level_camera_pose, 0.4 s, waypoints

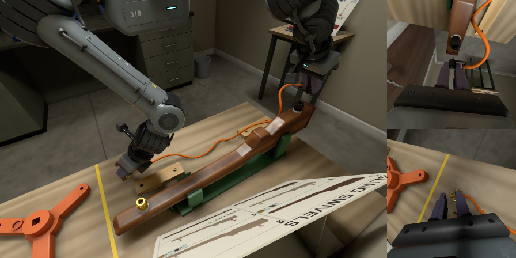R -240 478 331, -60 79 11, 42 20 88, 23. L 331 284 470, 43 87 25, -50 0 87, 15. Camera 528, -3 68 73, 100 5 0
R440619333440579511542520588023 L583571367543587525450500587015

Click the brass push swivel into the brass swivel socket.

R438622333443578525562521576023 L583571367543587525450500587000
